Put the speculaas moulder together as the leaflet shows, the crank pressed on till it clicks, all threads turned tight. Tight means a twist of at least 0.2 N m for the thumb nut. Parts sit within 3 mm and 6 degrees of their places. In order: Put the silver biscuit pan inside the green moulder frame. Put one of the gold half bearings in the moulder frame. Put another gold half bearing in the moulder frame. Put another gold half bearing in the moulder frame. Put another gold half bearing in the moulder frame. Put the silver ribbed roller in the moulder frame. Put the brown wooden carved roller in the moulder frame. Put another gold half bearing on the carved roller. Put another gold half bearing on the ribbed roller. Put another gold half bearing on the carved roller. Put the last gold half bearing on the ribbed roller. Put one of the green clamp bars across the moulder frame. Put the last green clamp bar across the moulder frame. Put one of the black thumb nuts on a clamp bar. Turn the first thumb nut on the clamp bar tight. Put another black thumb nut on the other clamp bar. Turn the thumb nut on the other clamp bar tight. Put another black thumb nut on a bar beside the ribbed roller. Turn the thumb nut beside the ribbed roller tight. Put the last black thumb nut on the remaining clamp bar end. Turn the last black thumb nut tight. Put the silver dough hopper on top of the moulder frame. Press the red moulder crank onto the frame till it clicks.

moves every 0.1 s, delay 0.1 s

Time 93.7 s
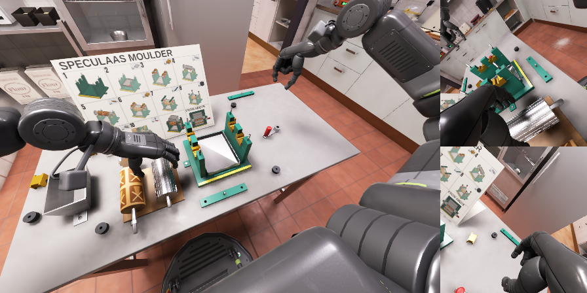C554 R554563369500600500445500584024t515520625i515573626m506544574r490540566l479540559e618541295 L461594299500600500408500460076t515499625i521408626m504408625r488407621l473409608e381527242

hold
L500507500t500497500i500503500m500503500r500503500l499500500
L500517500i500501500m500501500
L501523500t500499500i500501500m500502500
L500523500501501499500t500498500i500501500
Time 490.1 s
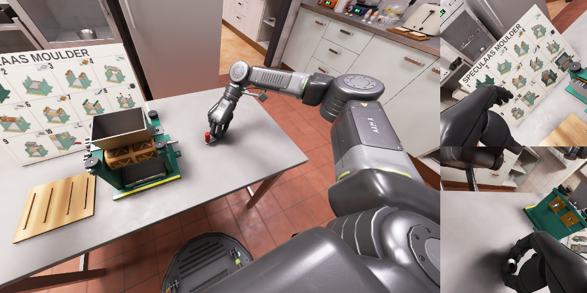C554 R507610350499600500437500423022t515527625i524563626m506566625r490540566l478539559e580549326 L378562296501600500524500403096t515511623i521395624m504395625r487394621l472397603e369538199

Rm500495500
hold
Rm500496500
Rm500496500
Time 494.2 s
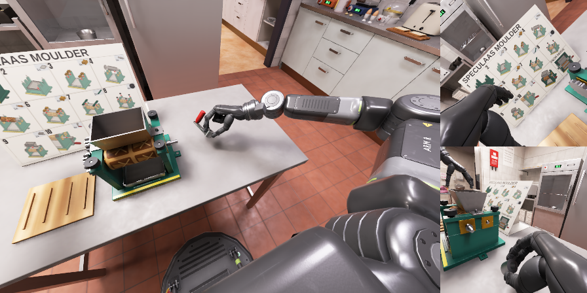C554 R496596338444576467425471559015t514530624i525561625m505559625r490543556l478542551e608548308 L377562296501600500524500403096t515511623i521395624m504395625r487394621l472397603e369538199

R494495492483516502500
R494494493478513500500
R494496494474511499500
R494496494474511498500
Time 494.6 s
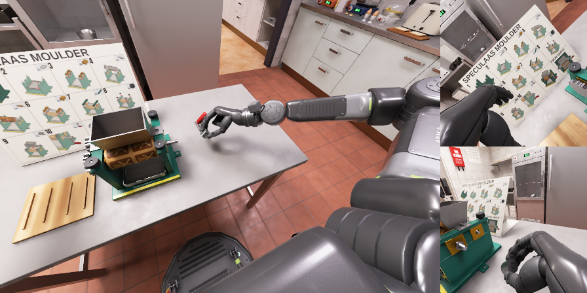C554 R493594336435567465443486581014t515530624i526560625m504559625r490543556l478542551e606537309 L377562297501600500524500403096t515511623i521395624m504395625r487394621l472397603e369538199

R494497494473511498500e488484506
R494496493474510499500e490491505
R494497493473510499500e491494505
R494496493473511499500t503531487m501484492e493495504 L501499499
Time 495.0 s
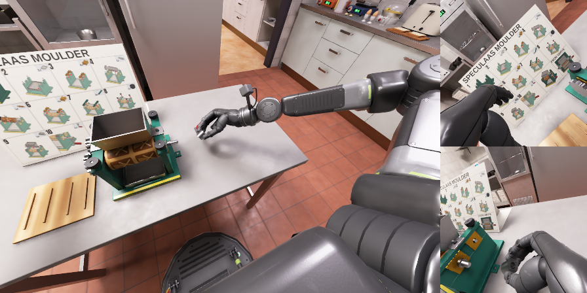C554 R490593333430553453455519588014t515531624i526560625m504559625r490543556l478542551e601530311 L377563297501600500524500403096t515511623i521395624m504395625r487394621l472397603e369538199

R494496493473511498500e496498503
R494496492473510498500e498502503
R495497492473510499500e499506503
R494496492473511499500e500508503
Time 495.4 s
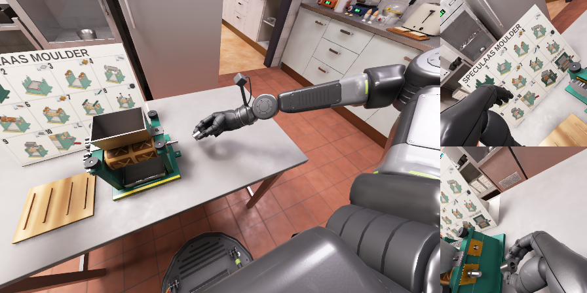C554 R487591330423536447469552580015t515530624i526560625m507559625r490543556l478542551e599529313 L378562296501600500524500403096t515511623i521395624m504395625r487394621l472397603e369538199

R494496492474511499500i494481491m498484491e500509503
R494496492474510499500e501510503
R494497492473510499500e500513504
R494497492473510499500e500513504
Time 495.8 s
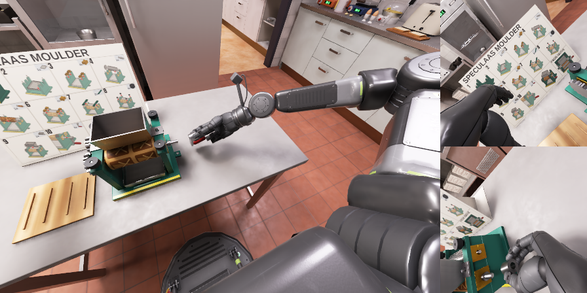C554 R484589327416518449481578559015t515530624i525560625m504559625r490543556l478542551e599532314 L378562296501600500524500403096t515511623i521395624m504395625r487394621l472397603e369538199

R494497492475510499500e500513502
R494497491477509499500e501514502
R491498491485506499500m501484491e497510504
R488498492e493506506
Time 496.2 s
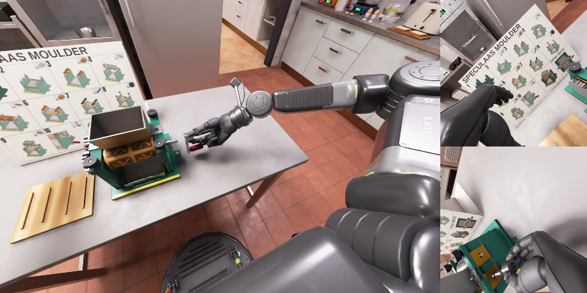C554 R481587324409502458489595530015t515530624i524561625m504559625r490543556l478542551e599537315 L378562296501600500524500403096t515511623i521395624m504395625r487394621l472397603e369537199

R491498494e494504505
Re498501502
R500499500
R501498500500500501500
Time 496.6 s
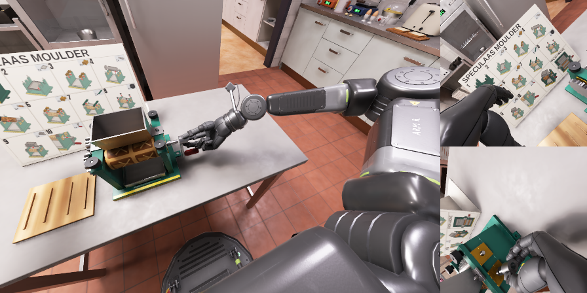C554 R478588322409501459490596525015t515530624i524561625m504559625r490543556l478542551e597539317 L378563296501600500524500403096t515511623i521395624m504395625r487394621l472397603e369538199

hold
hold
hold
hold
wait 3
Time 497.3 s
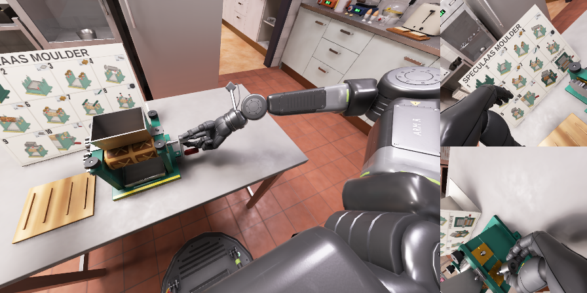C554 R478588322409500459489596525015t515530624i524561625m504559625r490543556l478542551e597539317 L378562296501600500524500403096t515511623i521395624m504395625r487394621l472397603e369538199

hold
R500499499
hold
Rt502531487i496480491m501483490
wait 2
Rm505482490
hold
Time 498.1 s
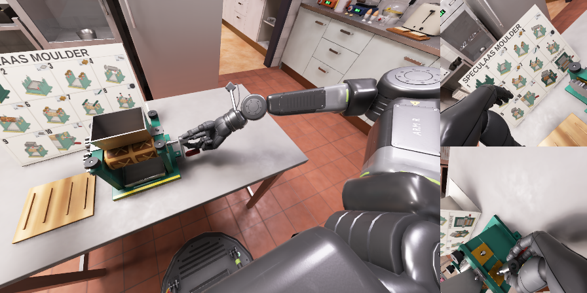C554 R478588322409500459489596525013t514531624i523560625m500557623r490543556l478542551e597539317 L378562296501600500524500403096t515511623i521395624m504395625r487394621l472397603e369538199

hold
Rt501531488m502483491
hold
hold
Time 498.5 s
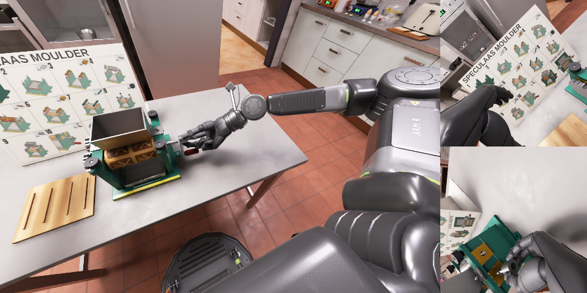C554 R478588322409500459489596525014t514530624i524560625m502558624r490543556l478542551e597539317 L378562296501600500524500403096t515511623i521395624m504395625r487394621l472397603e369538199

Rt503531487m505482489
hold
hold
Rt502531487m502483491
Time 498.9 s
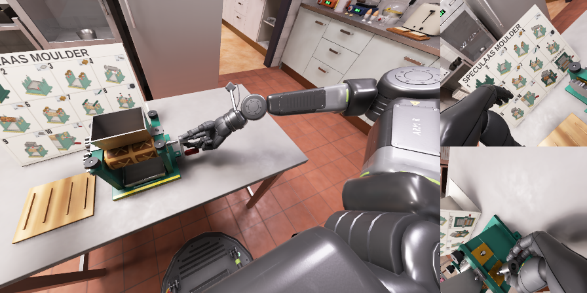C554 R478588322409500459489596525014t513530624i524560624m503558624r490543556l478542551e597539317 L378562296501600500524500403096t515511623i521395624m504395625r487394621l472397603e369538199

hold
hold
Ri496480491m500484492
hold
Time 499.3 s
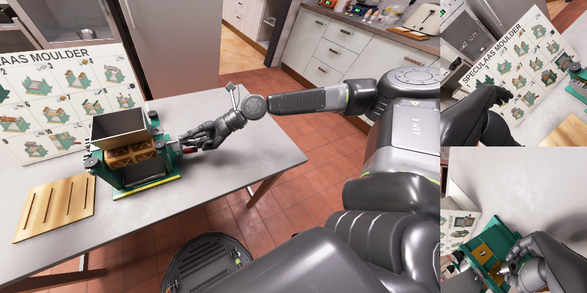C554 R478588322409500459489596525015t512530624i524559624m506560625r490543556l478542551e597539317 L378562296501600500524500403096t515511623i521395624m504395625r487394621l472397603e369538199

hold
Rt507531487i493481491m498483491
hold
Rt510531487
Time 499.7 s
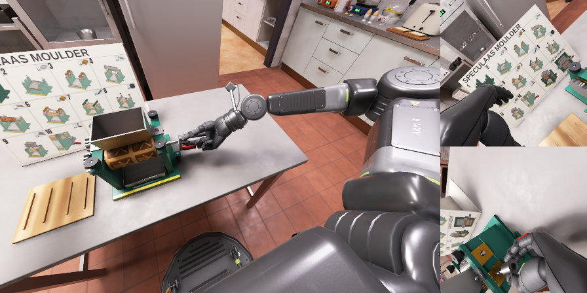C554 R478588322409500459489596524013t509531623i528555623m508561626r490543556l478542551e597539317 L378562296501600500524500403096t515511623i521395624m504395625r487394621l472397603e369538199

R501499499503500500500
R500499498506501500500t512532487
R500499497507501500500
R500499496507501500500
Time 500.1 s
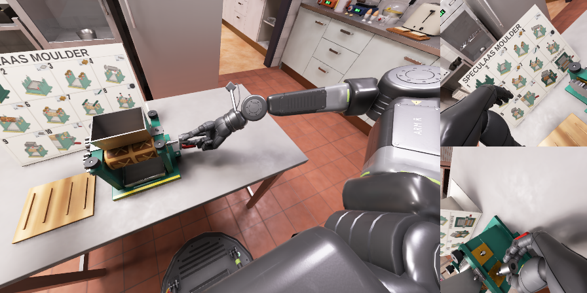C554 R478588322408502460489595528012t510530624i529554623m508561625r490543556l478542551e597538317 L378562296501600500524500403096t515511623i521395624m504395625r487394621l472397603e369538199

Rt512533486
hold
hold
hold
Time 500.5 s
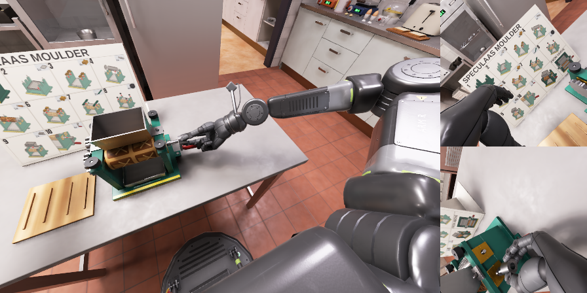C554 R477588321408504461490593534013t513530624i530555623m508560625r490543556l478542551e596535316 L378562296501600500524500403096t515511623i521395624m504395625r487394621l472397603e369538199

hold
Rt510533485
hold
hold
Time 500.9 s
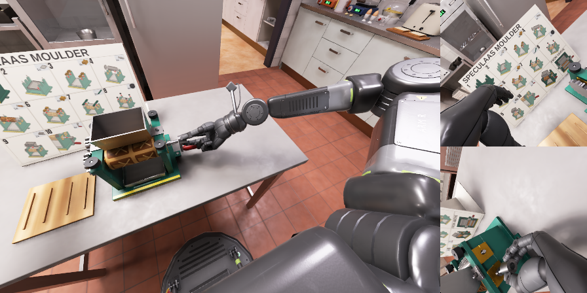C554 R477588321408504461490593534013t515530624i530555624m508560625r490543556l478542551e596535316 L378562296501600500524500403096t515511623i521395624m504395625r487394621l472397603e369538199

hold
hold
Rt509533486i489481490m497484491
hold
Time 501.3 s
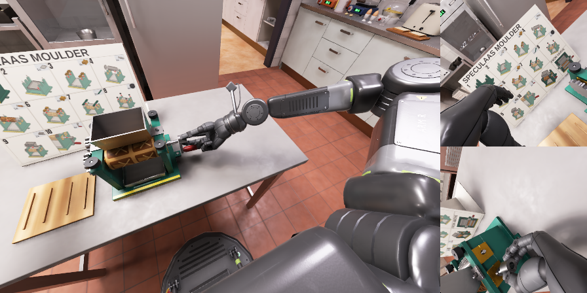C554 R477588321408504461490593534013t517530624i531556624m508560625r490543556l478542551e596535316 L378562296501600500524500403096t515511623i521395624m504395625r487394621l472397603e369538199

hold
Rt502532487i494479491
Rt496531487
Rt490530487i498478491m500493495
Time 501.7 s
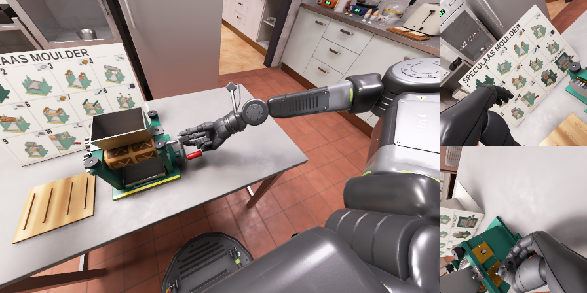C554 R477588321408504461490593534011t530532624i522562625m506552622r490543556l478542551e596535316 L378562296501600500524500403096t515511623i521395624m504395625r487394621l472397603e369538199

Rt486528488i501479492m500495497
Rt484528488
Rt485529488i497477490m500494497
Rm500490494
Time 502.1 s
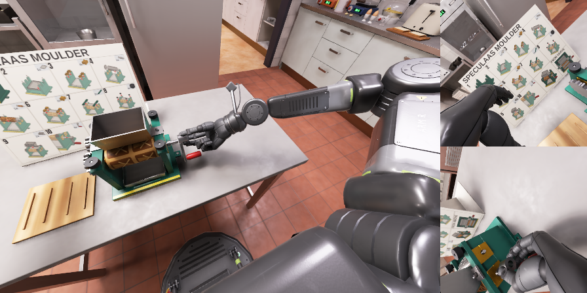C554 R477588321408504461490593534013t526532624i524563626m506555623r490543556l478542551e596535316 L378562296501600500524500403096t515511623i521395624m504395625r487394621l472397603e369538199

Rm499486492
Rt500530487
Rt505530487m499482490
Rt507530487i493482492m500481490
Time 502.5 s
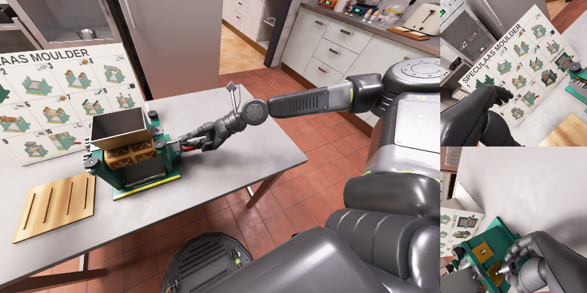C554 R477588321408504461490593534013t511531624i527558624m505560625r490543556l478542551e596535316 L378562296501600500524500403096t515511623i521395624m504395625r487394621l472397603e369538199

hold
Rt507532487i494482492m499483491
Ri497482492m502482490
hold
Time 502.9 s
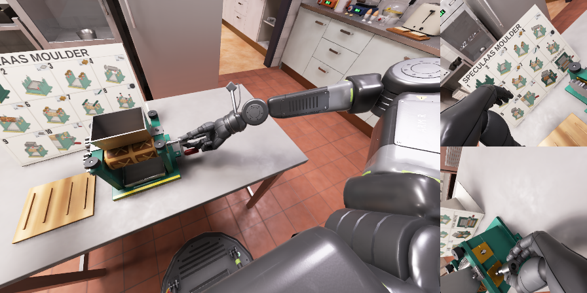C554 R477588321408504461490593534015t515530624i523560625m504559624r490543556l478542551e596535316 L378562296501600500524500403096t515511623i521395624m504395625r487394621l472397603e369538199

Rt502532486i495480491m498486492
Rm497487493
hold
Rt503532487m499484492
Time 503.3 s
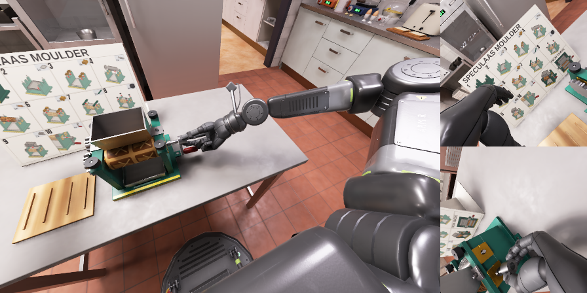C554 R477588321408504461490593534015t515530624i525560625m506559625r490543556l478542551e596535316 L378562296501600500524500403096t515511623i521395624m504395625r487394621l472397603e369538199

hold
R500499500498498499500
R500499500496496498500m500483491
R499499500493495497500
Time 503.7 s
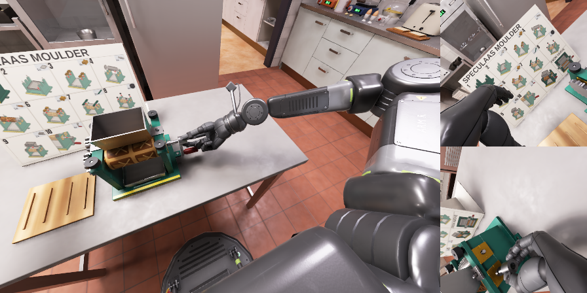C554 R477588321408504460490594533015t515530624i525560625m505559624r490543556l478542551e596536317 L378562296501600500524500403096t515511623i521395624m504395625r487394621l472397603e369538199

R499499499492495497500
R498499498494495498500m504483490
R498498498497497499500
R496498497
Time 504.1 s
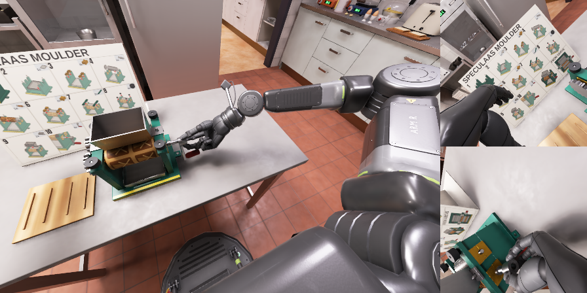C554 R477588321412504453492597524013t515530624i525559625m502557624r490543556l478542551e594539318 L378562296501600500524500403096t515511623i521395624m504395625r487394621l472397603e369538199

R495499497t501532487i495480491m501485492
R495499497
R495499497
R495499497
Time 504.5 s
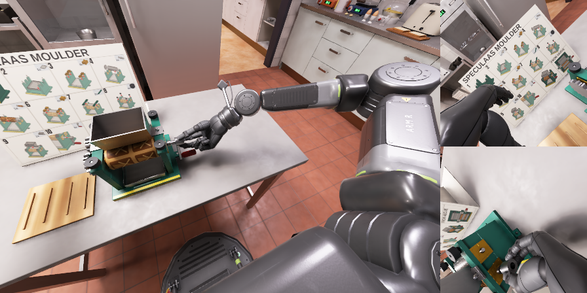C554 R475588320412504452492597523014t516530624i527559625m505558625r490543556l478542551e593539319 L378562296501600500524500403096t515511623i521395624m504395625r487394621l472397603e369538199

R495499497
R495499497
R495498496
R495499497
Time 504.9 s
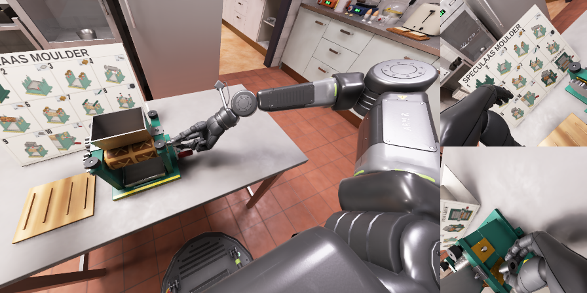C554 R473588319412504452492597523014t515530624i527559625m506559625r490543556l478542551e590538320 L378562296501600500524500403096t515511623i521395624m504395625r487394621l472397603e369538199

R497499497
hold
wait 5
R497498497
R496498497
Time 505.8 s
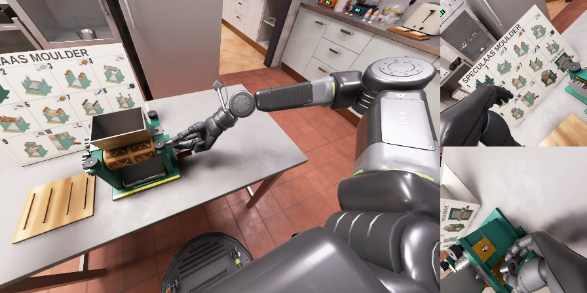C554 R471588319412504453492597523014t515529624i527558624m506558625r490543556l478542551e589537321 L378562296501600500524500403096t515511623i521395624m504395625r487394621l472397603e369538199

R495498496
R494498496
R492498495
R491498495
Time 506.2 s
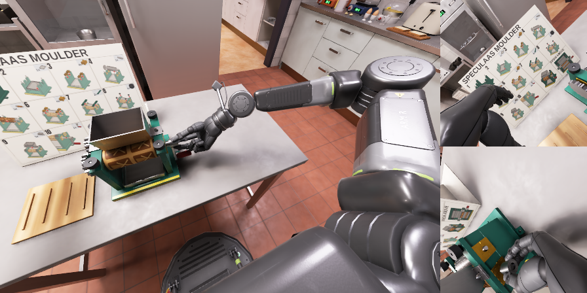C554 R471588319412504453492597523014t515529624i527558624m506558624r490543556l478542551e588537321 L377562296501600500524500403096t515511623i521395624m504395625r487394621l472397603e368538199

R490498494t503533486m500485492
R489498494t504534485i495487495m500486493
R488498493
R488498494
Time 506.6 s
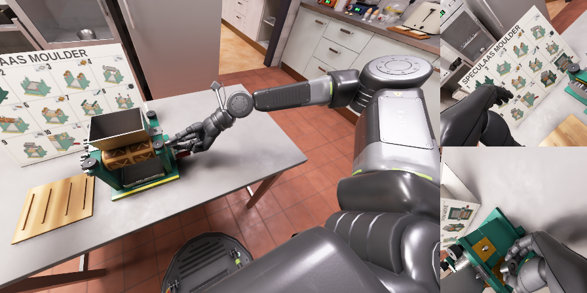C554 R470588318412504453492597523015t515529624i526558624m506558624r490543556l478542551e587537321 L377562296500600500524500403096t515511623i521395624m504395625r487394621l472397603e368538199

R488498494
hold
hold
hold
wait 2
